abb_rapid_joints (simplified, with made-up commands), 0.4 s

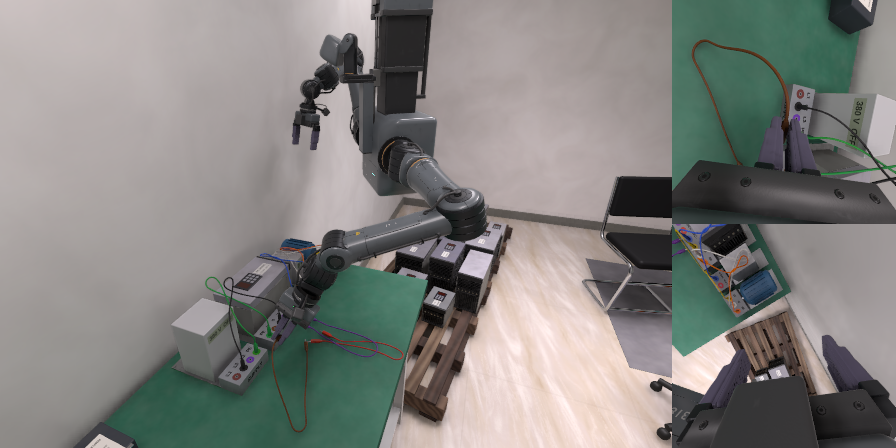R joints -1 141 46 138 -53 48 146, 312 -185 483, 18 5 -98, 61 -79 7, 94. L joints 95 95 -113 110 -41 -15 -21, 460 533 168, 54 4 -84, 74 -49 46, 10. Torso joints 513. Base. Camera 417 1217 817, -14 -88 -45, -99 17 -2
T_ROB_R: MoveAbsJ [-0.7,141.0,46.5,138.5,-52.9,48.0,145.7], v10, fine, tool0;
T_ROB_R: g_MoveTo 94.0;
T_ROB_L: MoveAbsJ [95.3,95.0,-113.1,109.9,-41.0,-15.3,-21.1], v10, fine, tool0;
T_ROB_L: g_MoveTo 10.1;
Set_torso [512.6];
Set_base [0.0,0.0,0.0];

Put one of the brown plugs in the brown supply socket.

T_ROB_L: MoveAbsJ [84.9,94.0,-121.9,100.5,-2.8,-2.0,-63.9], v150, fine, tool0;
T_ROB_L: g_MoveTo 0.0;
